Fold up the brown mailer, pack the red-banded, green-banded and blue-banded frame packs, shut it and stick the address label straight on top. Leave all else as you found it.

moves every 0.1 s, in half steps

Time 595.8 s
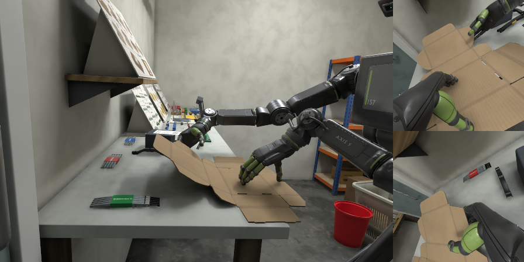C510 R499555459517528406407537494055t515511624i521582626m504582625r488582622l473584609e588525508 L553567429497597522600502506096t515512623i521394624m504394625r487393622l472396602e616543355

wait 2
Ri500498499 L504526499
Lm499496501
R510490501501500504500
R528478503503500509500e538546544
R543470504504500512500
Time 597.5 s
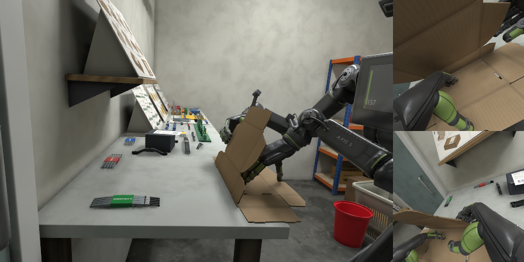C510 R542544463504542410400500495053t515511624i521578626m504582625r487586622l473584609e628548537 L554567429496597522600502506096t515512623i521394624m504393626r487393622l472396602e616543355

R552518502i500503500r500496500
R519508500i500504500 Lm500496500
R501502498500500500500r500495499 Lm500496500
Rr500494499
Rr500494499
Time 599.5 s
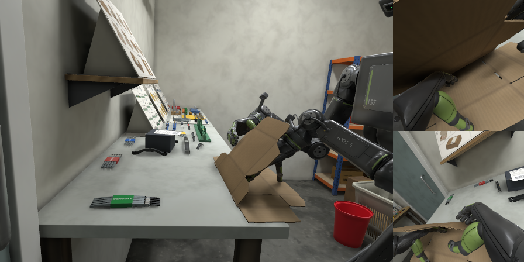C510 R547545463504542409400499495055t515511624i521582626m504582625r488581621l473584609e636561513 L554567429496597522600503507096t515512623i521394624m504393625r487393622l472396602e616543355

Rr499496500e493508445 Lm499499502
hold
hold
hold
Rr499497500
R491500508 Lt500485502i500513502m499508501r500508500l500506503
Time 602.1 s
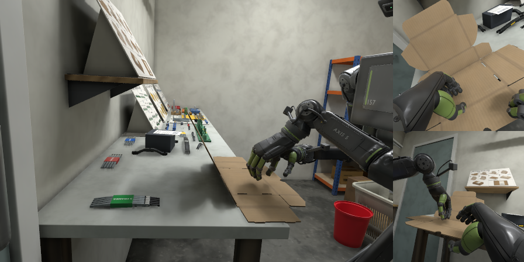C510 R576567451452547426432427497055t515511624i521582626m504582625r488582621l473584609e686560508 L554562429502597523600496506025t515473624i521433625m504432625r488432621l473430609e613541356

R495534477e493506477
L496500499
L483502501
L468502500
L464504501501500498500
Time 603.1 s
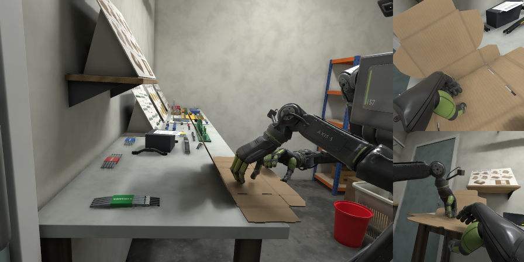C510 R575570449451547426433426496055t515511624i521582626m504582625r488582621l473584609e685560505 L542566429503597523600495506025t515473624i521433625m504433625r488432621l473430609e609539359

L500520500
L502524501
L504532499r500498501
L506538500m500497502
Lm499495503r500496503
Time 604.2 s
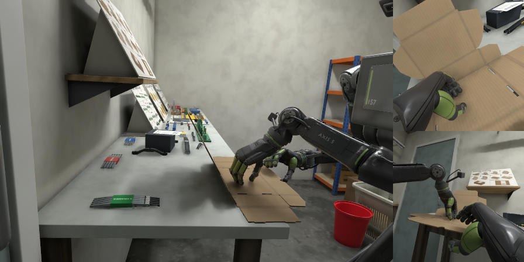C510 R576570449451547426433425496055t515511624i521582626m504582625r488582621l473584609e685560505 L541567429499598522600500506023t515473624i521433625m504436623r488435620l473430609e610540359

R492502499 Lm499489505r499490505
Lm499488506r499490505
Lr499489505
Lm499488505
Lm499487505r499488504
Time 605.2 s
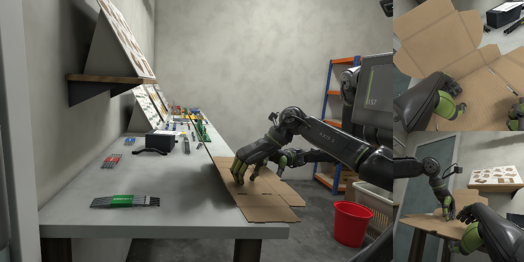C510 R566569449455548425432427494055t515511624i521582626m504582625r488582621l473584609e674563512 L542567429499598522600500506024t515473624i521433625m504435625r487434621l473430609e610539359

R472486497503498486500e440486585
R485480499501500485500e452480581 Lm499484505
R490474499499500489500e480492529 Lr500485504
R486476497501500484500t500504500e501510471 Lm499484505
R482482498502500473500 Lm499484505r500485504
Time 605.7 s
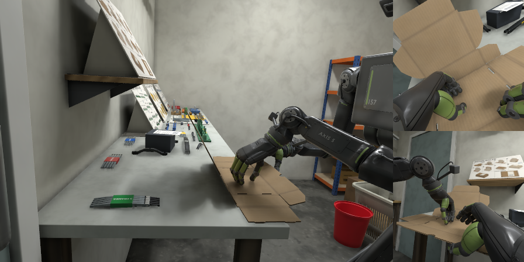C510 R563564449463555425423437492059t514508624i521582626m504582625r488582621l473584609e665561522 L542567429499598522600500506025t515473624i521433625m504434625r488433621l473430609e610539359

R477484501503502465500t502506501e496524423 Lm499483505
R475484500504502461500t502507501e474516445 Lr499485504
R473486499504502461500t502508500e454508472 Lr499485504
R473490499504500463500t503509500e443502494
R472492497504500463500t503509500e436498502 Lr499485503
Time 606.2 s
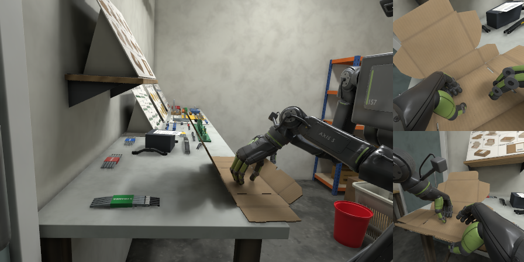C510 R559561449483566427406466491057t513510624i521582626m504582625r488582621l473584609e657565511 L542567429499598522600500506026t515473624i521433625m504432625r488432622l473430609e610539359

R472494497504500461500t503508500e432496496
R472494495504500461500t504508500e432496488
R470496494502500463500e430492489
R470500494502500463500e427484505 Lr499487503
R472504495504500463500e427478516 Lm498487505
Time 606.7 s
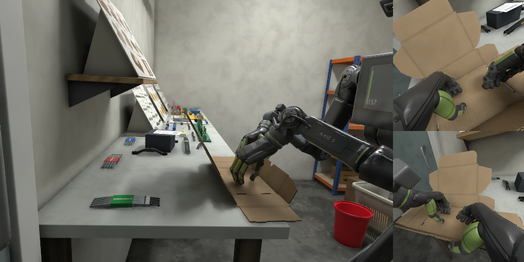C510 R553560448506570429400499491056t514511624i521582626m504582625r488582621l473584609e638562511 L542567429499598522600500506026t515473624i521433625m504431625r488431622l473430609e610540359

R474508496504500461500e432478507
R477510494504500461500t504507500
R478512495503500465500 Lm499488505r499488503
R480518496504498470500
R485522495503498478500t502508499
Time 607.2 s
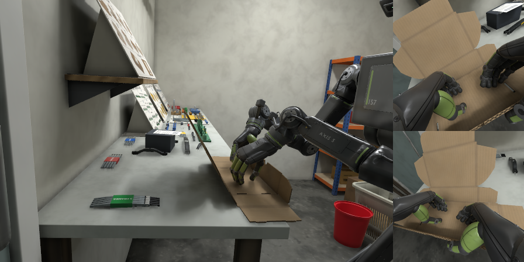C510 R549562448527568431405529491056t517511625i521582626m504582625r488582621l474583609e623557511 L542567429499598522600500506026t515473624i521433625m504431626r487431622l473430609e610540359

R491518497502500488500 Lm499488505
Rt500508499 Lm499489505
R497516495t499507500l497502500 Lr500489502
Rt498507500l496502501
Rt498504500i500492500m500491500r499492500l496492501 L500530494t500510501i500490501m499479503r500479501l500491500
Rt498501500i500489500m500488500r499488500l497489500 L492496487t500522501i500478501m499466501r500469499l500480500
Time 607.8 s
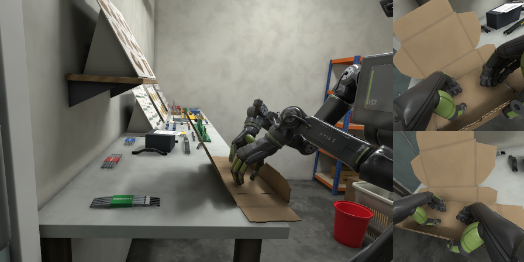C510 R549563448527568432405530493053t517511624i521580626m504580625r488580621l476581610e621556510 L542567429499597522600499506030t515476624i521430625m504430626r488427622l472428610e610539359

R497516495t498501500i500488500m500488500r500488500l497490500 L482466471508500494500t500523500i500477500m500463500r500461495l500480499
R497514497498498493500t498503500m500494500r500495500 L478452446519500500500m500467495r500482496
R499514496499498491500t500522498i500494498m500499499 L487452424527500507500m501500497r500504500l500495498
R501514496499498491500t501538493i500488496m500497498 L492462411532500511500m500513500r500513502l500497499
R501514496t502544488i500485495m500494497 L491470406534498511500m500515501r500510502
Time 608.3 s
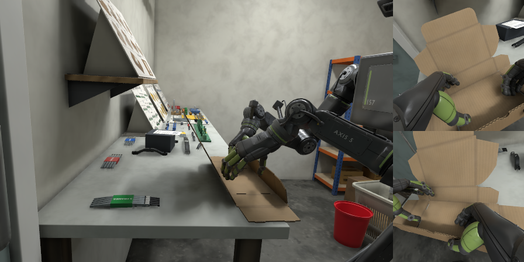C510 R547564448530567432406534492031t517520624i521564624m504568624r488568621l476569609e620556509 L537557414497592539600501506079t515498624i521408625m504400625r488403621l472407608e616537346

R497516497 L487474405534498511500
R495518496499498497500t502528488i499487496m500488498r499492501l496492500 L488476410532500513500e559482435
R496520499497498501500t501520491i499488496r499491501l496491500 L483478410534500513500m500501500r500501500
R498520499497498503500t501521491i500487496m500491499r499492501l496492500 L477482417534500511500
R498520499498500506500t500517494i500489497l498495501 L463494429532500511500
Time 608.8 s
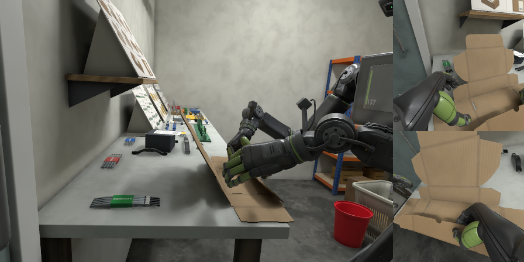C510 R545564448529567432405531491000t519540620i520554622m504554622r488558621l475560609e619555509 L533550391488575565599509508076t515499624i521408625m504407625r488407622l472406607e631533330

R498520499498500506500t498510497i500493498m500500501r500499501l498498501 L447506443530500512500
R501518498500498506500t497503499i500497499m500503502r500498500l497498500 L428520457529502514500
R503520499500498506500t497499500i500499500m500504502 L416526468529504514500
Rt496496502i500501501m500504502 L419528477525504513500
Rt496495502i500503501m500503501r500501501l498502501 L428526482522504511500
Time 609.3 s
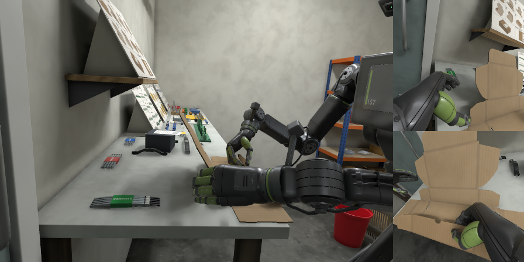C510 R544565448524568431403525491004t520536622i521554624m504556624r488553621l475555608e621556510 L513554379482552583598519509076t515499624i521408625m504407625r488407621l472406607e621537341

Rt495495502m500503501r500501501l498502501 L451518490516504508500
R507516498t496496501i500503501 L477508499
hold
Rt496498500
Ri500501500
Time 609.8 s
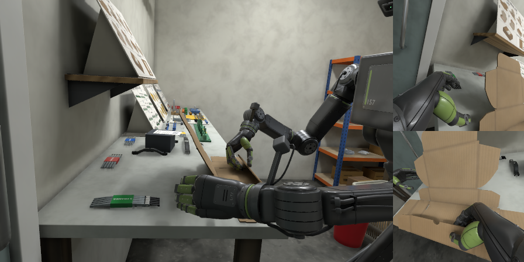C510 R544565448523569431403525492015t519528624i521558625m504559625r488552620l476554608e621556510 L506556378482545587597521509076t515499624i521408625m504407625r488407621l472406607e612536349

hold
Rt497500500
L501498503
hold
hold
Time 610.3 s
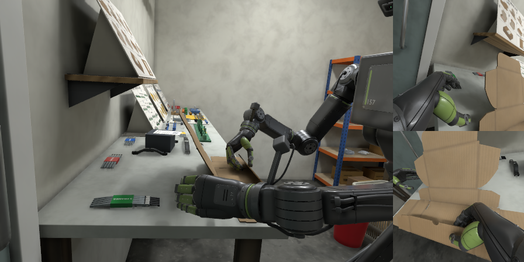C510 R544565448523569431403525492018t518526624i521559625m504559625r488552620l476554608e621556510 L506556378482546587597521509076t515499624i521408625m504407625r488407621l472406607e613536349

hold
L487516521
L474532542500502500500
L482526555
L496510556
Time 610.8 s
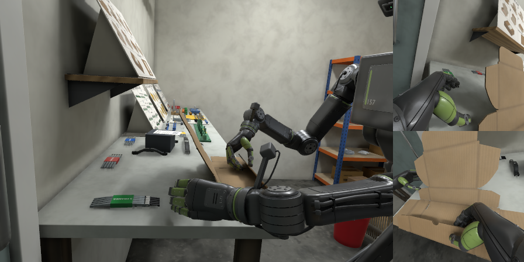C510 R544565448524569431403525492019t518525624i521559625m504559625r488552620l476554608e621556510 L503561385483545587597521508076t515499624i521408625m504407625r488407621l472406607e608535355

L511498548499500497500
L522490535499500496500
L534488520500500494500
L542486512501500492500
L546490509502500488500
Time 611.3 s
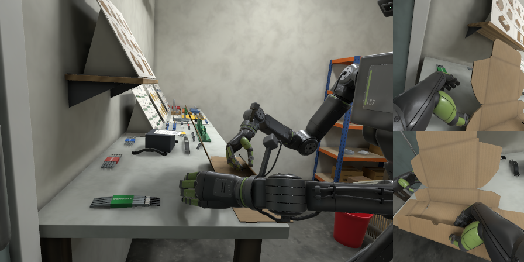C510 R544565448524569431403525492019t518525624i521559625m504559625r488552620l476554608e621556510 L510559393485547587598516508075t515498624i521408625m504407625r488407621l472406607e616541351

L545496511501500484500
Rt497502500 L541502518503500478500t501502500e524496466
Rm500501501 L535506526506500475500e514492475
L524504535512500477500e503496492
L514502540514500477500t501504500
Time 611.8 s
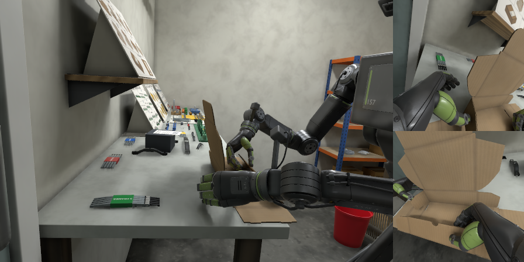C510 R544565448524569431403525492020t517524625i521559625m504560625r488552620l476554608e621556510 L520560399494544590600496509075t514498624i521408625m504407625r488407621l472406607e622540344

L505500529509500486500
L501498511
Lt501501500
Ri500501500 Lt501500500
hold
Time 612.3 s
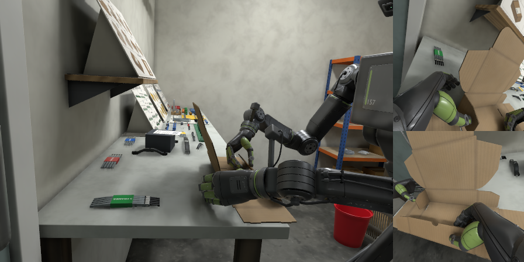C510 R544565448524569431403525492020t517524625i521559625m504560626r488552621l476554608e621556510 L520560402497541591599490508078t515500624i521408625m504407625r488407621l472406607e621540345

L501498503502500501500t500495500i500505500m500505500r500505500l500504502
L506500508504500499500
L510502516506498500500t500495500i500505500m500505500r500505500l500504501
L511502518508498501500t500495500i500505500m500505500r500505500l500506501
L511502518510500501500t500495500i500505500m500505500r500505500l500506500
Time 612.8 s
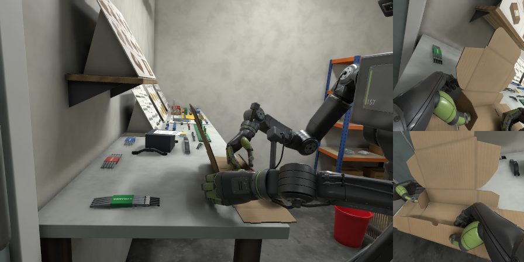C510 R544565448524569431403525492021t517524625i521560625m504560626r488552621l476554608e621556510 L522560405496537593599490508065t515494624i521414625m504414625r488414621l473412609e622542346

L508500513506500500500t500495500i500505500m500505500r500505500l499505500
L508500507503500499500t500495500i500505500m500505500r500505500l499504500
L507498504501500498500t500495500i500505500m500505500r500505500l499505500
L507498504501500496500t500496500i500505500m500505500r500505500l499505500
L507498504t500496500i500505500m500505500r500505500l499505500
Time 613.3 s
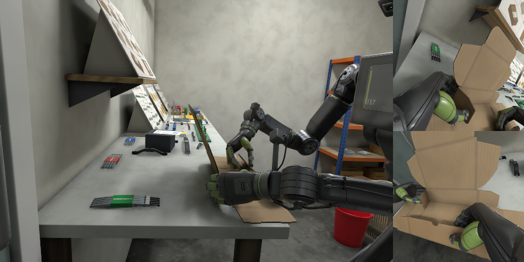C510 R544565448524569431403525492021t517524625i521560625m504560626r488552621l476554608e621556510 L524560406497533594599488508049t515486624i521422625m504422625r488422622l473421609e624543346

L509496505503500499500t500496500i500505500m500505500r500505500l499506500
L509496505503498499500t500496500i500505500m500505500r500505500l499506500
L507496504t500496500i500501500m500505500r500505500l500506500
L503496511501500498500t501495500m500505500r500505500l500506500
L499498516501500496500t501495500m500502500r500505500l500505500
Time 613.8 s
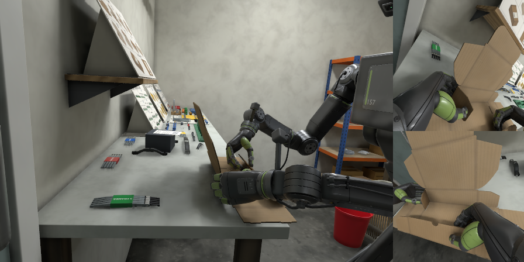C510 R544565448524569431403525492021t517524625i521560625m504560626r488552620l476554608e621556510 L525560407496532595599486508039t514481624i521425626m504429626r488430622l473430609e625544345

L496496518t501495500m500500499r500505500l500505500
L496496518501500498500t501500500m500501500r500502500l500502500
L496496518t501486497i500508498m500506498r500502499l500498500
L498498518501500498500t503472491i500516496m500509497r500504499
L498498518503500497500t504463485i500521494m501511496r500505499
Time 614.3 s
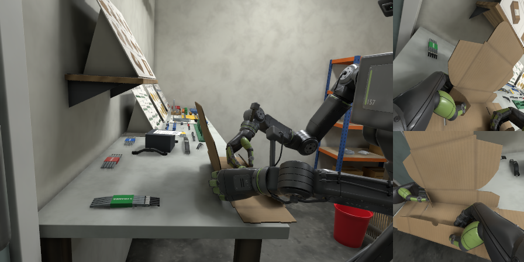C510 R544565448524569431403525492021t517524625i521560625m504560626r488552620l476554608e621556510 L524559412497531595598484508019t515467622i521432624m504433624r488435621l473432609e623544347

L498496518t503476490m501510497
L498496512t501486495i500515496m501512497r500503499l500505500
Li499516496m500513497l500506500
L503498509t502485493i499516495m500514496r500504499l500506500
L503498509t502481491i499517494m500515495l500505500
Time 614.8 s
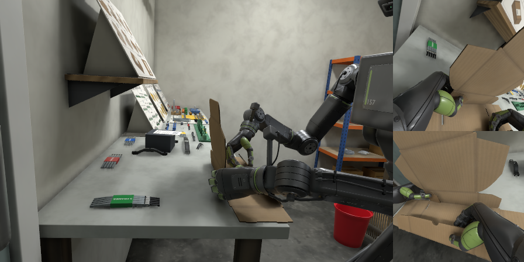C510 R544565448524569432403525492021t517524625i521560625m504560626r488552620l476554608e621556510 L523559413497530595598483509001t516456619i520440623m504439624r488438620l473437609e622544348

Lm501515494l500504500
Li500517494m501515494r501504499l500502500
hold
Lt503479490i499517493l501502499
hold
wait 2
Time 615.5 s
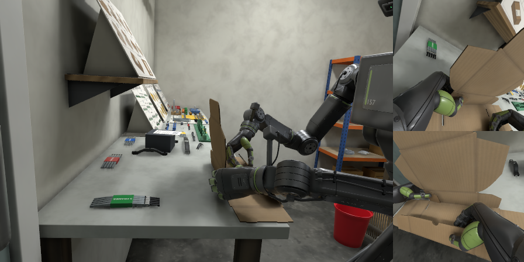C510 R544565448524569432403525492021t517524625i521560625m504560626r488552620l476554608e621556510 L523559413497530595598484509001t515457620i519442624m504441625r488439621l473439609e622544348

R513514498499500497500 L511500512499502504500
R518514497 L518500510498502512500
R522516497 L522500509499502515500t502479491m501515493r500504499
R522516497499500497500 L522500509499502515500
R522516497 L522500509499504515500
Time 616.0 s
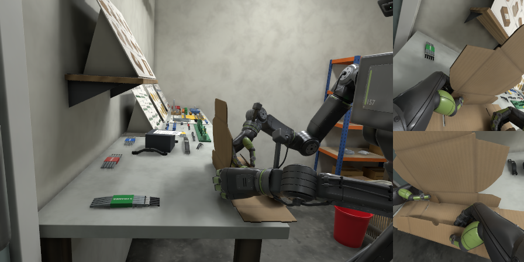C510 R546565448522569431403525493020t516524625i521560625m504560626r488552620l476555608e623557510 L526559413494531595599494508001t515457621i519441624m504441625r488440621l473440608e626546348

R523516495497500497500 L520500509499504516500
R522516497497500497500 L520500509499504516500
R522516497 L520500509499502515500
R518516496499500497500
R514516496 L508500507499502502500
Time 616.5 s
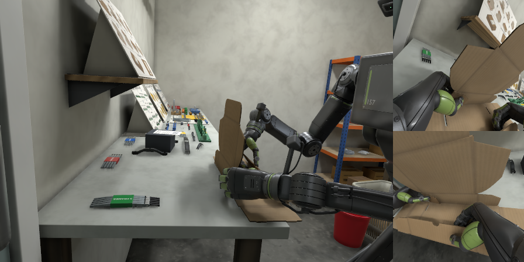C510 R549565448521569431403524495020t516524625i521560625m504560626r488552621l476555608e626558511 L529559413491530595600507507001t515457621i519441624m504441625r488441620l473441608e631550350

hold
Lt501480490r500504498l499500500
hold
L504504508
L504510508
L504514508
